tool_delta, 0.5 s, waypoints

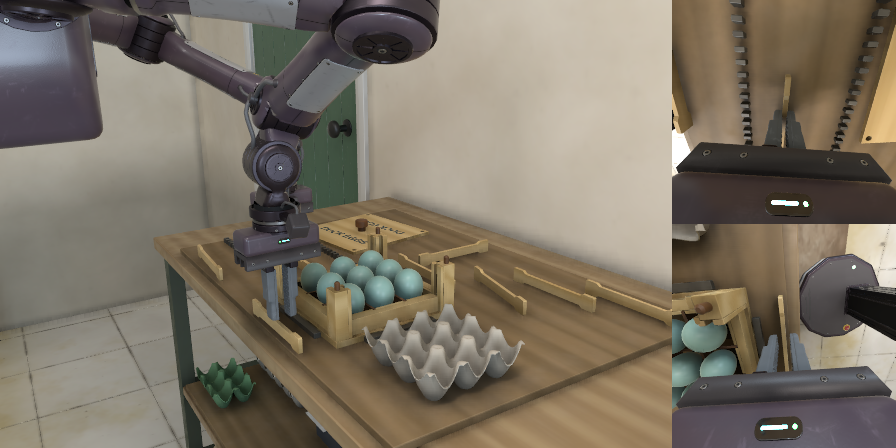R -90 356 814, 0 100 0, -87 0 -50, 16. L -113 380 1148, 0 100 1, 88 -1 47, 5. Base. Camera 416, -1 28 96, 100 3 0

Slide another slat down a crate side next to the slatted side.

R501500530500500501484 L442513415501499557495 B500500500
